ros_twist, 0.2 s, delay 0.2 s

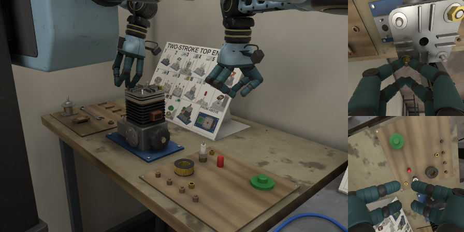R 382 -234 195, 0 1 -100, -87 50 0, 14, tips 19 -15 109, 19 15 109, -19 15 109, -19 -15 109. L 330 89 195, -29 11 -95, -34 -94 0, 7, tips 19 12 130, 19 -11 131, -19 -6 130, -19 5 130. Base. Camera -278 -561 412, 74 57 -34, 61 -79 0

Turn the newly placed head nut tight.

right_twist: {linear: {x: 0.000, y: 0.000, z: 0.000}, angular: {x: 0.00, y: 0.00, z: 0.00}}
right_gripper: {position: 0.014}
right_thumb: {thumb_x: 0.000, thumb_y: 0.000, thumb_z: 0.000}
right_index: {index_x: 0.000, index_y: 0.000, index_z: 0.000}
right_middle: {middle_x: 0.000, middle_y: 0.000, middle_z: 0.000}
right_ring: {ring_x: 0.000, ring_y: 0.000, ring_z: 0.000}
left_twist: {linear: {x: 0.009, y: 0.004, z: 0.001}, angular: {x: 0.00, y: 0.00, z: -0.40}}
left_gripper: {position: 0.000}
left_thumb: {thumb_x: 0.000, thumb_y: 0.000, thumb_z: 0.000}
left_index: {index_x: 0.000, index_y: 0.000, index_z: 0.000}
left_middle: {middle_x: 0.000, middle_y: 0.000, middle_z: 0.000}
left_ring: {ring_x: 0.000, ring_y: 0.000, ring_z: 0.000}
cmd_vel: {linear: {x: 0.000, y: 0.000}, angular: {z: 0.00}}
